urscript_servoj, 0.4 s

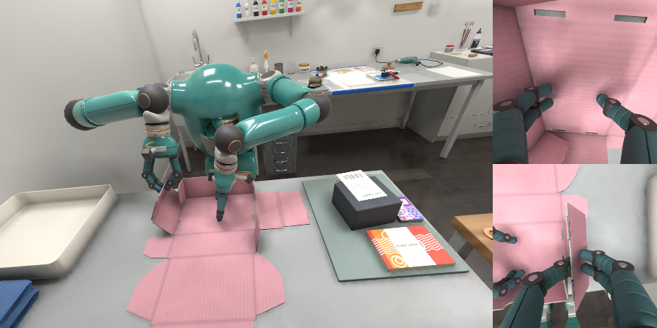R joints 120 58 -66 102 -94 101 -18, 552 -128 914, 23 -11 -97, -4 -99 10, 4, tips 0 -6 145, 12 14 146, -12 16 145. L joints 116 47 -73 84 -80 80 62, 558 14 821, -4 -24 -97, 100 -2 -4, 65, tips 0 41 145, 12 -41 146, -12 -40 147. Torso joints 331. Base. Camera 1044 119 1293, -83 -2 -56, 4 99 -9
servoj([2.0982, 1.0131, -1.1468, 1.7843, -1.6438, 1.7710, -0.3151]) # right
rq_move(248) # right
set_thumb([0.000, -0.006, 0.145]) # right
set_index([0.012, 0.014, 0.146]) # right
set_middle([-0.012, 0.016, 0.145]) # right
servoj([2.0160, 0.8163, -1.2743, 1.4728, -1.3895, 1.3930, 1.0817]) # left
rq_move(124) # left
set_thumb([0.000, 0.041, 0.145]) # left
set_index([0.012, -0.041, 0.146]) # left
set_middle([-0.012, -0.040, 0.147]) # left
set_torso([0.331])
set_base([0.000, 0.000, 0.0000])

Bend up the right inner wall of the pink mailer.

servoj([2.1525, 1.0647, -1.1523, 1.7645, -1.5877, 1.7784, -0.3654]) # right
rq_move(188) # right
set_thumb([0.000, -0.027, 0.146]) # right
set_index([0.012, 0.031, 0.147]) # right
set_middle([-0.012, 0.036, 0.146]) # right
servoj([2.0010, 0.8139, -1.2828, 1.4807, -1.4027, 1.3735, 1.0872]) # left
rq_move(154) # left
set_thumb([0.000, 0.037, 0.146]) # left
set_index([0.012, -0.037, 0.148]) # left
set_middle([-0.012, -0.041, 0.147]) # left
set_torso([0.329])
set_base([0.000, 0.000, -0.0001])
